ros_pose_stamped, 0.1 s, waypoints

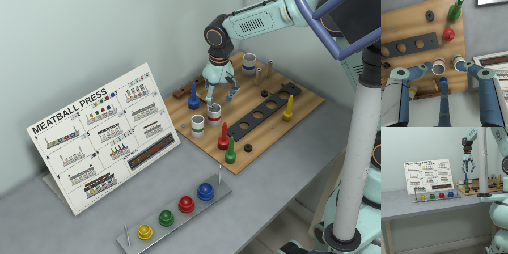R 448 218 168, -1 1 -100, 50 87 0, 54, tips 0 -35 147, 30 18 147, -31 18 147. Base. Camera -393 835 1128, 59 -36 -73, -53 -85 0
pose: {position: {x: 0.4482, y: 0.2181, z: 0.1676}, orientation: {x: -0.257, y: -0.966, z: -0.002, w: 0.005}}
gripper: {position: 0.0545}
thumb: {thumb_x: 0.0000, thumb_y: -0.0353, thumb_z: 0.1467}
index: {index_x: 0.0301, index_y: 0.0176, index_z: 0.1467}
middle: {middle_x: -0.0308, middle_y: 0.0176, middle_z: 0.1465}
base: {forward: 0.0000, left: 0.0000, turn_left: 0.000}

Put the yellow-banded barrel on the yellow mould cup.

pose: {position: {x: 0.5249, y: 0.1530, z: 0.1524}, orientation: {x: -0.253, y: -0.967, z: 0.000, w: 0.001}}
gripper: {position: 0.0556}
thumb: {thumb_x: 0.0000, thumb_y: -0.0360, thumb_z: 0.1466}
index: {index_x: 0.0306, index_y: 0.0179, index_z: 0.1466}
middle: {middle_x: -0.0317, middle_y: 0.0180, middle_z: 0.1464}
